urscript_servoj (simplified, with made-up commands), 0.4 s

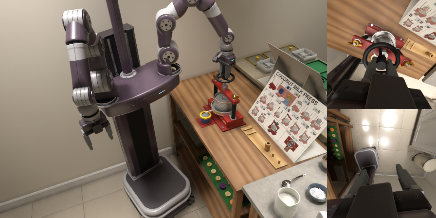R joints 31 -11 34 120 0 37 -31, 281 -320 1098, 1 0 -100, -1 -100 0, 78. L joints 58 1 37 111 0 31 30, 216 441 1049, 0 0 -100, 100 -4 0, 29. Torso joints 802. Base. Camera 1081 -462 1831, -68 38 -63, 56 82 -11
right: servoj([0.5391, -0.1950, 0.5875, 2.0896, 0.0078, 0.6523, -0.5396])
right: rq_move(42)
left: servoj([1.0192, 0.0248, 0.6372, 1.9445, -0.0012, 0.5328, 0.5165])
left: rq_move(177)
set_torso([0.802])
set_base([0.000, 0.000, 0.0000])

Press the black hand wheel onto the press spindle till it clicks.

right: servoj([0.5397, -0.1942, 0.5875, 2.0890, 0.0090, 0.6528, -0.5409])
left: servoj([1.0183, 0.0447, 0.6531, 1.9393, -0.0071, 0.5021, 0.5249])
left: rq_move(204)
set_base([0.000, 0.000, -0.0002])
